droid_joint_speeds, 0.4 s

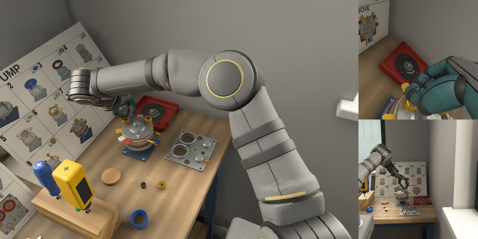R joints -131 -53 -126 78 -81 80 111, 537 -237 107, 1 -1 -100, -5 -100 1, 0, tips 23 41 99, 19 52 104, 5 53 104. Torso joints 572. Base. Camera 143 204 638, 33 -64 -69, -90 -43 -3

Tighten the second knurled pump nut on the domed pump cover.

[0.00, -0.01, 0.00, -0.01, 0.00, 0.00, -0.01, 0.50, -0.014, -0.029, -0.001, 0.000, 0.003, 0.000, 0.000, 0.005, 0.000, 0.000, 0.000, 0.000, 0.000]
